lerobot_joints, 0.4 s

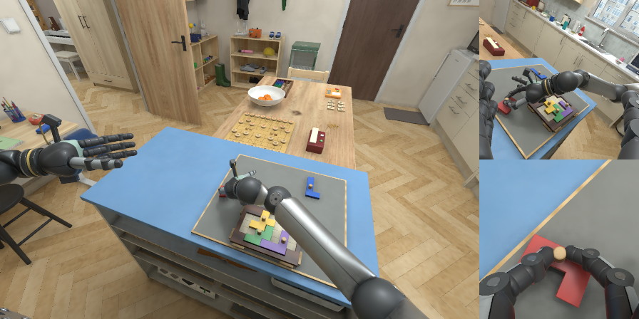R joints 42 -1 -55 79 -27 -55 140, 638 197 904, 59 44 -68, 63 -78 5, 7, tips 0 -13 144, 23 103 129, 0 12 146, -23 103 129. L joints 8 122 -62 115 65 48 -148, 422 383 1195, 53 -85 -7, -78 -51 35, 126, tips 0 76 145, 23 -74 147, 0 -74 147, -23 -74 147. Torso joints 757. Camera 136 26 1493, 73 20 -65, 26 -96 0
{"right_j1.pos": 41.7, "right_j2.pos": -0.6, "right_j3.pos": -55.2, "right_j4.pos": 79.2, "right_j5.pos": -26.7, "right_j6.pos": -55.4, "right_j7.pos": 140.3, "right_grip.pos": 6, "right_thumb_x.pos": 0.0, "right_thumb_y.pos": -12.8, "right_thumb_z.pos": 144.1, "right_index_x.pos": 23.0, "right_index_y.pos": 103.2, "right_index_z.pos": 128.5, "right_middle_x.pos": 0.0, "right_middle_y.pos": 12.2, "right_middle_z.pos": 146.2, "right_ring_x.pos": -23.0, "right_ring_y.pos": 103.2, "right_ring_z.pos": 128.5, "left_j1.pos": 7.9, "left_j2.pos": 122.1, "left_j3.pos": -62.2, "left_j4.pos": 115.1, "left_j5.pos": 64.5, "left_j6.pos": 47.9, "left_j7.pos": -148.2, "left_grip.pos": 100, "left_thumb_x.pos": 0.0, "left_thumb_y.pos": 75.8, "left_thumb_z.pos": 144.9, "left_index_x.pos": 23.0, "left_index_y.pos": -74.1, "left_index_z.pos": 146.5, "left_middle_x.pos": 0.0, "left_middle_y.pos": -74.1, "left_middle_z.pos": 146.5, "left_ring_x.pos": -23.0, "left_ring_y.pos": -74.1, "left_ring_z.pos": 146.5, "t1.pos": 757.0}

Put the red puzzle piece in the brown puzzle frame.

{"right_j1.pos": 41.4, "right_j2.pos": -1.3, "right_j3.pos": -46.2, "right_j4.pos": 82.5, "right_j5.pos": -40.9, "right_j6.pos": -55.8, "right_j7.pos": 140.5, "right_grip.pos": 0, "right_thumb_x.pos": 0.0, "right_thumb_y.pos": 5.8, "right_thumb_z.pos": 134.3, "right_index_x.pos": 23.0, "right_index_y.pos": 103.5, "right_index_z.pos": 128.3, "right_middle_x.pos": 0.0, "right_middle_y.pos": -18.7, "right_middle_z.pos": 129.3, "right_ring_x.pos": -23.0, "right_ring_y.pos": 103.5, "right_ring_z.pos": 128.3, "left_j1.pos": 7.9, "left_j2.pos": 122.1, "left_j3.pos": -62.2, "left_j4.pos": 115.2, "left_j5.pos": 64.5, "left_j6.pos": 47.8, "left_j7.pos": -148.2, "left_grip.pos": 100, "left_thumb_x.pos": 0.0, "left_thumb_y.pos": 75.8, "left_thumb_z.pos": 144.9, "left_index_x.pos": 23.0, "left_index_y.pos": -74.1, "left_index_z.pos": 146.5, "left_middle_x.pos": 0.0, "left_middle_y.pos": -74.1, "left_middle_z.pos": 146.5, "left_ring_x.pos": -23.0, "left_ring_y.pos": -74.1, "left_ring_z.pos": 146.5, "t1.pos": 756.7}
